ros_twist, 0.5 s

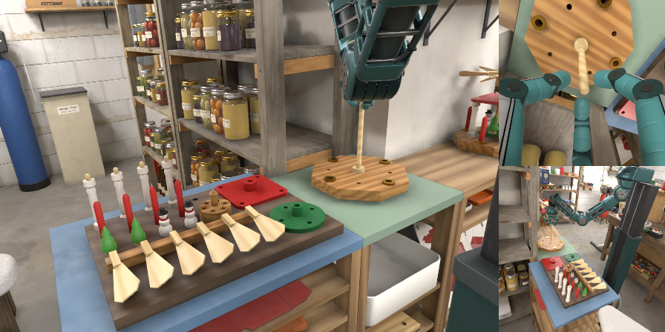R 521 -251 1022, -1 2 -100, -12 99 3, 30, tips 0 -23 152, 20 12 153, -20 12 153. Base. Camera -216 317 1213, 88 -30 -36, -35 -94 -6

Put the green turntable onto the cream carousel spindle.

twist: {linear: {x: -0.062, y: 0.057, z: -0.046}, angular: {x: 0.29, y: -0.06, z: -0.24}}
gripper: {position: 0.030}
thumb: {thumb_x: 0.000, thumb_y: 0.000, thumb_z: 0.000}
index: {index_x: 0.000, index_y: 0.000, index_z: 0.000}
middle: {middle_x: 0.000, middle_y: 0.000, middle_z: 0.000}
cmd_vel: {linear: {x: 0.000, y: 0.000}, angular: {z: 0.000}}
